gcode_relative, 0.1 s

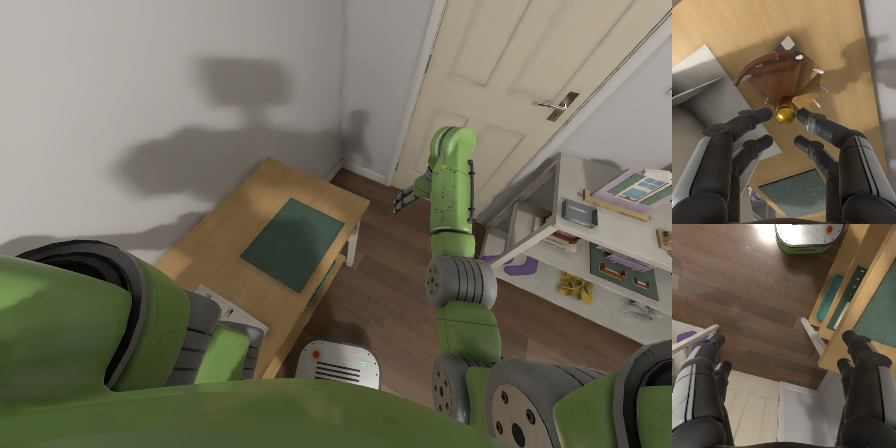R 568 -177 277, 0 0 -100, 0 100 0, 126, tips 18 -74 147, 18 74 147, -18 74 147, -18 -74 147. L 69 645 230, 4 -6 -100, 76 66 -1, 26, tips 18 21 147, 18 -21 147, -18 -21 147, -18 20 147. Base. Camera 101 14 873, 53 9 -85, 17 -99 0

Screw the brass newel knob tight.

T2 G91 G1 X1.4 Y3.5 Z0.3 A0.4 B0.1 C12.4 S25.2
